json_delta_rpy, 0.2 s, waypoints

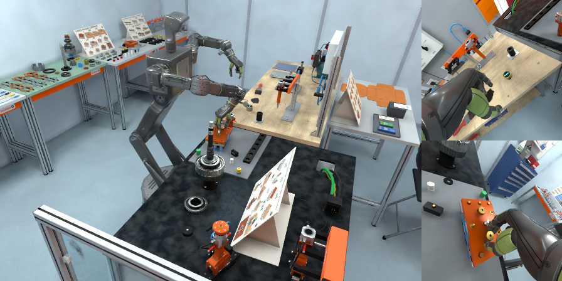R 431 -143 952, 0 -1 -100, -62 -79 1, 21, tips 15 27 124, 24 63 125, 6 64 125, -10 40 66, -22 39 59. L 316 398 1067, 0 0 -100, -99 17 0, 34, tips 15 -13 124, 15 -80 125, 6 -43 74, -10 -40 66, -21 -39 60. Base. Camera 940 -1587 1834, -31 78 -54, 92 39 3

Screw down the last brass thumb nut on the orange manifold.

{"right": {"position": {"x": 0.5, "y": -0.1, "z": 0.2}, "rotation": {"roll": -0.2, "pitch": -0.4, "yaw": -14.6}, "grip": 0.02, "thumb": {"thumb_x": 1.0, "thumb_y": 14.9, "thumb_z": -3.5}, "index": {"index_x": -1.1, "index_y": -6.3, "index_z": -2.0}, "middle": {"middle_x": 0.0, "middle_y": -7.5, "middle_z": -3.1}, "ring": {"ring_x": 0.0, "ring_y": 0.0, "ring_z": -3.0}, "little": {"little_x": 1.0, "little_y": 0.0, "little_z": -3.0}}, "left": {"position": {"x": 0.4, "y": -0.1, "z": -0.1}, "rotation": {"roll": 0.1, "pitch": 0.0, "yaw": 0.0}, "thumb": {"thumb_x": 0.4, "thumb_y": -0.2, "thumb_z": 0.0}, "index": {"index_x": 0.6, "index_y": 0.5, "index_z": -0.5}, "middle": {"middle_x": 0.0, "middle_y": -0.1, "middle_z": 0.4}, "ring": {"ring_x": 0.0, "ring_y": -0.1, "ring_z": 0.3}, "little": {"little_x": 0.3, "little_y": 0.0, "little_z": -0.2}}, "base": {"forward": 0.0, "left": 0.1, "turn_left": 0.0}}
